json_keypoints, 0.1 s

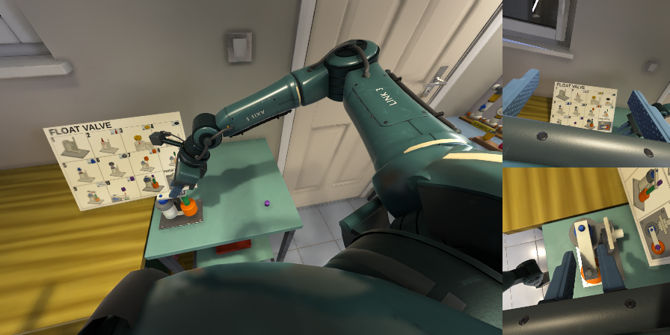R 466 -9 148, 18 54 -82, 95 -32 0, 27. L 286 355 564, 92 -39 -7, -39 -92 -1, 110. Base. Head -30 45. Camera 99 -41 536, 61 -35 -71, -50 -86 0
{"right": {"points": [443.7, -73.7, 246.5, 443.6, -1.5, 147.8, 488.2, -16.7, 147.9]}, "left": {"points": [175.5, 401.3, 572.8, 260.5, 294.9, 564.1, 311.1, 414.6, 564.8]}, "base": [0.0, 0.0, 0.000], "head": [-0.528, 0.793]}

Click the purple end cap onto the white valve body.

{"right": {"points": [432.1, -105.5, 265.5, 425.5, -38.5, 162.4, 477.6, -56.2, 162.2]}, "left": {"points": [175.2, 401.0, 573.1, 260.2, 294.6, 564.4, 310.8, 414.4, 565.1]}, "base": [-0.2, -0.1, 0.000], "head": [-0.526, 0.791]}
